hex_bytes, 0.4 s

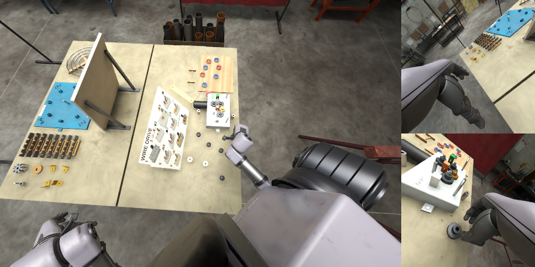R 209 778 253, 0 100 0, 32 0 95, 26, tips 15 26 124, 22 67 125, 5 67 125, -11 40 66, -27 38 59. L -441 554 -147, 0 100 0, 99 0 -17, 96, tips 15 12 123, 26 -105 124, 5 -106 125, -16 -106 122, -40 -102 103. Base. Camera 842, 0 95 32, 100 0 0

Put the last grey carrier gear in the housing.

7FD803843800800800BAC800800800800800800800800800800800800800800800800800800800800800000800800800800800800800800800800800800800800800800800800
